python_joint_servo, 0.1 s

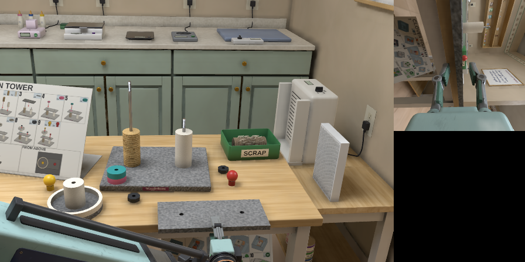R joints 68 57 51 51 102 -72 -35, 451 -439 727, 100 0 0, 0 0 100, 43. Torso joints 543. Base. Camera -460 -279 1405, 91 -10 -39, -10 -99 3
arm.servo_j([1.195, 0.997, 0.051, 0.051, 1.780, -1.258, -0.603])
arm.gripper.move(0.043)
torso.move(0.543)
base.move(0.000, 0.000, 0.000)

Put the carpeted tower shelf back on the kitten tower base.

arm.servo_j([1.172, 1.001, 0.053, 0.053, 1.793, -1.238, -0.603])
